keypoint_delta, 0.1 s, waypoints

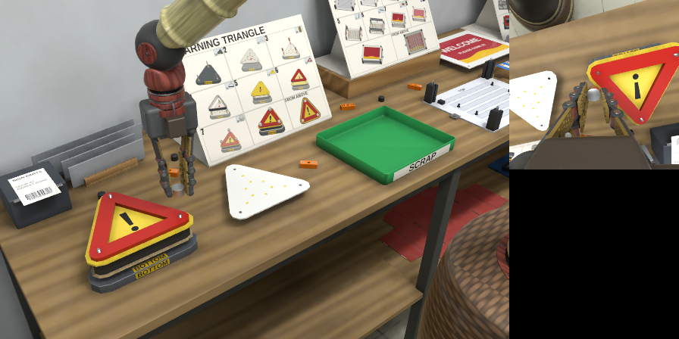R -155 580 825, 1 100 -1, -91 0 -43, 24. Base. Camera 709, -1 55 83, 100 1 0

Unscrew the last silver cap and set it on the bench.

R495500528497500482503501521 B500500500
